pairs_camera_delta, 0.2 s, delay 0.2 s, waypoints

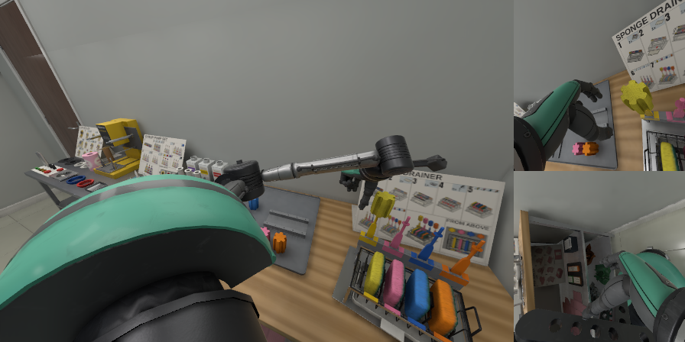R 177 751 115, 11 -41 91, 74 65 20, 96, tips 15 -12 123, 21 106 124, 4 106 125, -13 107 122, -28 104 102. L 309 78 530, 5 84 54, -12 54 -83, 65, tips 15 -7 124, 24 -87 125, 6 -86 125, -10 -40 66, -21 -39 59. Base. Head 63 28. Camera 1420, -4 -87 -49

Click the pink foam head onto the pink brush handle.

R: position x=+0 y=+0 z=+0 rotation rx=+0.1 ry=-0.5 rz=-0.3 thumb thumb_x=+0 thumb_y=+0 thumb_z=+0 index index_x=+0 index_y=+0 index_z=+0 middle middle_x=+0 middle_y=+0 middle_z=+0 ring ring_x=+0 ring_y=+0 ring_z=+0 little little_x=+0 little_y=+0 little_z=+0 | L: position x=-104 y=+52 z=+51 rotation rx=-0.1 ry=-2.4 rz=-0.8 grip=+1 thumb thumb_x=+0 thumb_y=+0 thumb_z=+0 index index_x=+0 index_y=+0 index_z=+0 ring ring_x=+0 ring_y=+0 ring_z=-2 little little_x=+0 little_y=+0 little_z=+0 | base forward=+1 left=+0 turn_left=+0.1 | head pan=-0.1 tilt=+0.0
